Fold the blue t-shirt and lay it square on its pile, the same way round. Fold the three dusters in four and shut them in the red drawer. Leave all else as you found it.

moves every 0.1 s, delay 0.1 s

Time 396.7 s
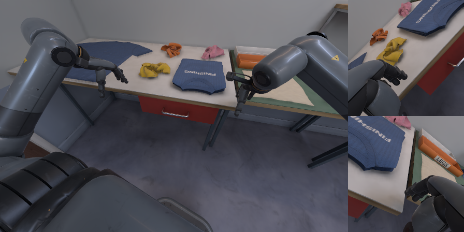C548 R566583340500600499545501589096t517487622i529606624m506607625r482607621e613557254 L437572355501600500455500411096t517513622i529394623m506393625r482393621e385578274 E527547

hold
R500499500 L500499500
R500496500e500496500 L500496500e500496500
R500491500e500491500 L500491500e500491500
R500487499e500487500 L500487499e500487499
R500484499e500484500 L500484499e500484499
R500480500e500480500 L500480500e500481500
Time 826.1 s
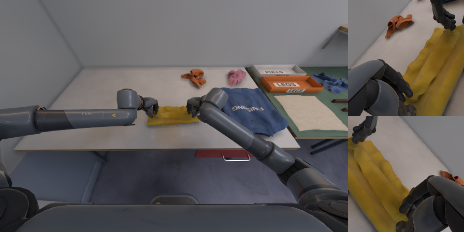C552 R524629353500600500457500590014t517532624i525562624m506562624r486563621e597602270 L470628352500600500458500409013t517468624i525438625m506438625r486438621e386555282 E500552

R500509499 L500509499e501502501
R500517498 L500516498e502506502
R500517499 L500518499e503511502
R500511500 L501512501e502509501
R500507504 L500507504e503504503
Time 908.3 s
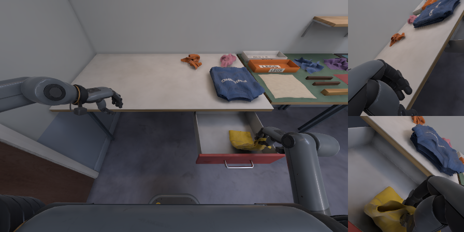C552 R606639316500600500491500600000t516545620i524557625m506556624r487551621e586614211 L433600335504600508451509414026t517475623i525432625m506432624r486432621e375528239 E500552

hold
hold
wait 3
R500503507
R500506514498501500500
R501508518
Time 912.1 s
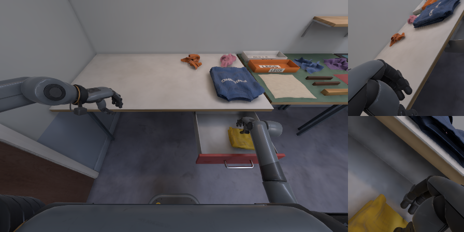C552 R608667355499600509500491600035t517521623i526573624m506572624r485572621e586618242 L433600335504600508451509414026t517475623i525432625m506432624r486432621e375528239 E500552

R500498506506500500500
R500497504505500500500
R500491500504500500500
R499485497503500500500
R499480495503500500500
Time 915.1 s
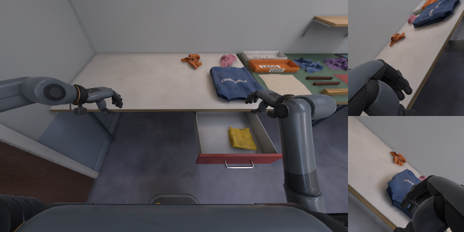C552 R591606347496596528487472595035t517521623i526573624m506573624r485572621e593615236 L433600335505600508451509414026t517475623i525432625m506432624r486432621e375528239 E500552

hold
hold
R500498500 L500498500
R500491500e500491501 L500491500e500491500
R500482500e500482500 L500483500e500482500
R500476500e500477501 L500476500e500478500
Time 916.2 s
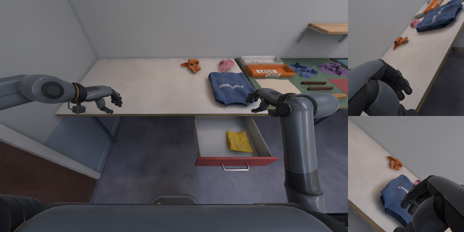C552 R591604347496596528487472595035t517521623i526573624m506573624r485572621e593613237 L433598335505600508451509414026t517475623i525432625m506432624r486432621e375527239 E500552

hold
hold
L500499501
hold
hold
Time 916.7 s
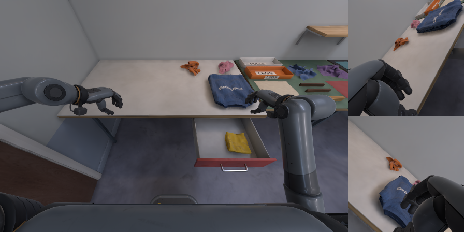C552 R591606347496596528487472595035t517521623i526573624m506573624r485572621e593615236 L433600335505600508451509414026t517475623i525432625m506432624r486432621e375528239 E500552

B500500506
B501500518
R499499500 B502500533
L498500500 B503500547
R497499501 B503500558
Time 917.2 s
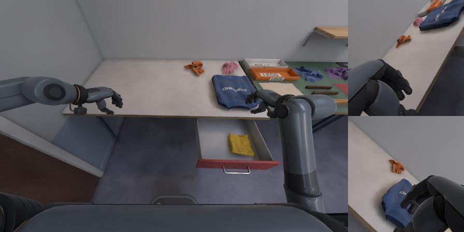C552 R591606347496596528487472595035t517521623i526573624m506573624r485572621e592615238 L433600335504600508451509414026t517475623i525432625m506432624r486432621e375528237 E500552

L498500499 B504500566
R499500500 B504500571
R500500500500499500500 L500500499 B505500575
B505500576
B504500575
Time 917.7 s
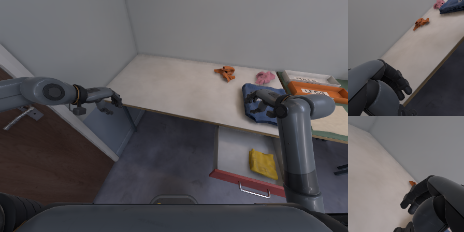C552 R590606347496596528486472595035t517521623i526573624m506573624r485572621e593615237 L433600335505600508451509414026t517475623i525432625m506432624r486432621e375528239 E500552

B504500570
B504500564
B503500554
B502500542
R501500499 L501499500 B502500529
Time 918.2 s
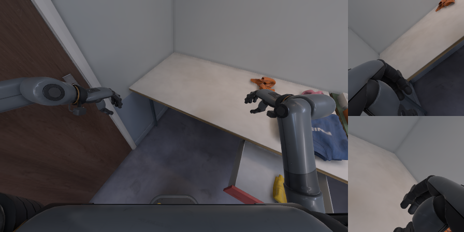C552 R591605347496596527486472595035t517521623i526573624m506573624r485572621e593615237 L433600335505600508451509414026t517475623i525432625m506432624r486432621e376528238 E500552

R502500499 L502499500 B501500515
R502500499500501500500 L502500501 B503500504
R502500499 B511500499
B523500499
B535500500
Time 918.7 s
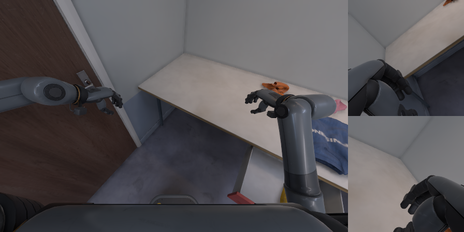C552 R591605347496596528487472595035t517521623i526573624m506573624r485572621e593615240 L433599336504600508451509414026t517475623i525432625m506432624r486432621e375528242 E500552

B545500501
B553500502
B559500502
B564500502
B566500502
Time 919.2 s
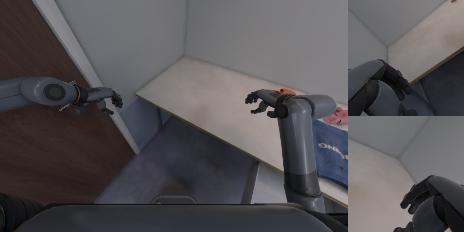C552 R591605347496596528487472595035t517521623i526573624m506573624r485572621e593615237 L433600335505600508451509414026t517475623i525432625m506432624r486432621e376528239 E500552

B565500501
B561500501
B556500501
B549500501
B540500501
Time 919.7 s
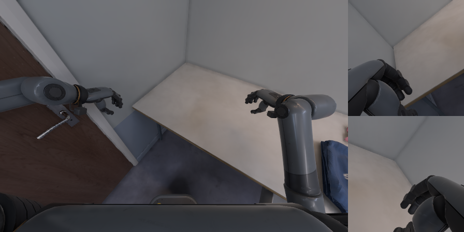C552 R591606346496596527487473595035t517521623i526573624m506573624r485572621e593615236 L433600335505600507451509414026t517475623i525432625m506432624r486432621e375528238 E500552

B529500500
B518500500
B507500499
B500500495
B499500487
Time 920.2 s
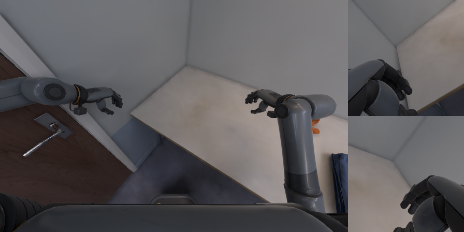C552 R591606346496596527487473595035t517521623i526573624m506573624r485572621e593615235 L433600335505600507451509414026t517475623i525432625m506432624r486432621e376528238 E500552

B500500478
L502501502 B501500469
R501502502 B501500463
B501500457
R501499498 B501500451
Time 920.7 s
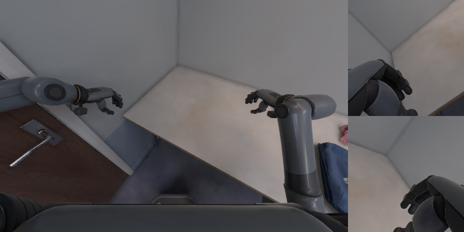C552 R591606346496596527487472595035t517521623i526573624m506573624r485572621e593615234 L433600335505600508451509414026t517475623i525432625m506432624r486432621e376528241 E500552

R501499498 L500499499 B501500445
B502500439
L501500501 B502500434
B502500429
R501500499 B502500425
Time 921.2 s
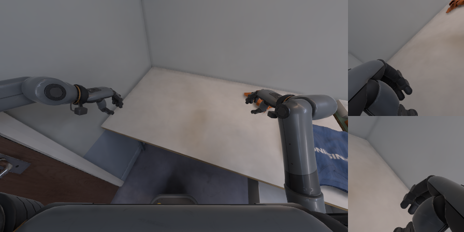C552 R591605346496596527487472595035t517521623i526573624m506573624r485572621e593615236 L433600335505600508451509414026t517475623i525432625m506432624r486432621e376528239 E500552

B502500421
B501500419
B501500417
B502500415
B503500414
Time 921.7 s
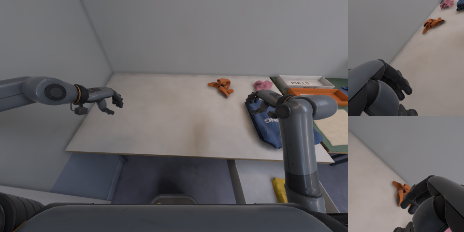C552 R591605346496596527487472595035t517521623i526573624m506573624r485572621e593615236 L433600335505600508451509414026t517475623i525432625m506432624r486432621e376528239 E500552

B502500415
L501500501 B502500416
B502500417
L500499499 B502500420
B502500423
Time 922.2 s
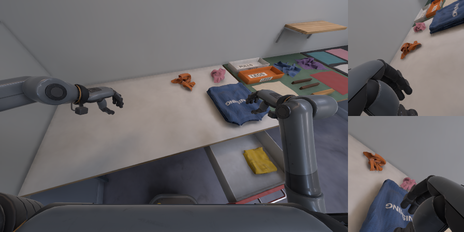C552 R591605346496596527487472595035t517521623i526573624m506573624r485572621e593615233 L434600335505600508451509414026t517475623i525432625m506432624r486432621e376528243 E500552

B502500427
B502500431
B501500437
B501500442
L499500499 B501500448
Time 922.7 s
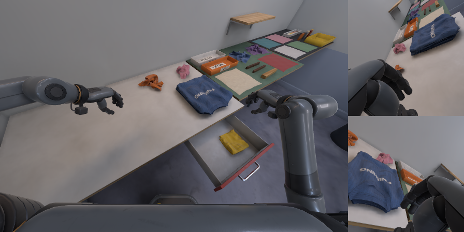C552 R591606346496596527487472595035t517521623i526573624m506573624r485572621e593615236 L433600335504600508451509414026t517475623i525432625m506432624r486432621e375528239 E500552

R499500500 B501500455
B501500462
B501500469
B501500476
R499499500 L499500499 B501500484
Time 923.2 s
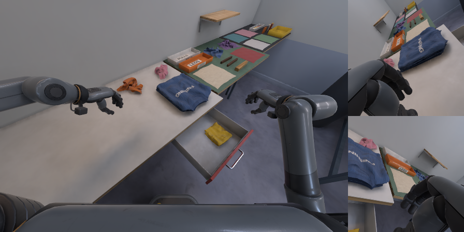C552 R591606346496596528487472595035t517521623i526573624m506573624r485572621e593615236 L433600335504600508451509414026t517475623i525432625m506432624r486432621e375528239 E500552

R499499501 B500500492
hold
R499500500
hold
hold
